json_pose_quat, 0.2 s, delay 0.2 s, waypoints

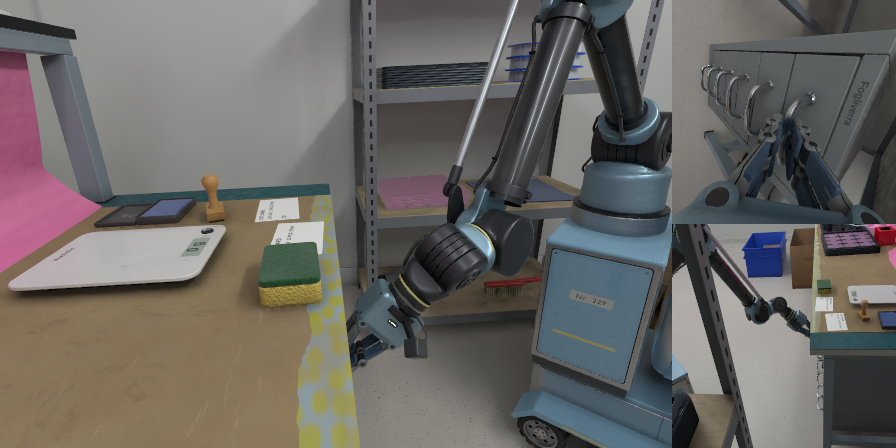R 504 806 557, 50 50 -70, 50 49 71, 12. Camera 159 1146 981, 64 -68 -36, -74 -67 -4
{"arm": {"position": [0.504, 0.806, 0.557], "rotation": [0.147, 0.357, 0.851, 0.355], "gripper": 0.012}}

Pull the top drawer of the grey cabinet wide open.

{"arm": {"position": [0.474, 0.777, 0.557], "rotation": [0.143, 0.355, 0.854, 0.353], "gripper": 0.000}}
